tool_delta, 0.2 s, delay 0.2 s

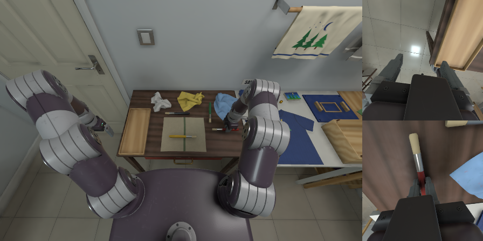R 303 816 456, 0 100 0, -1 0 100, 17. L -436 709 364, 0 100 0, 100 0 0, 94. Base. Head 0 57. Camera 1618, 0 84 54, 100 0 0

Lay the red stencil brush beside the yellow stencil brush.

R532497461500500500494 L500500500500500500500 B500500500
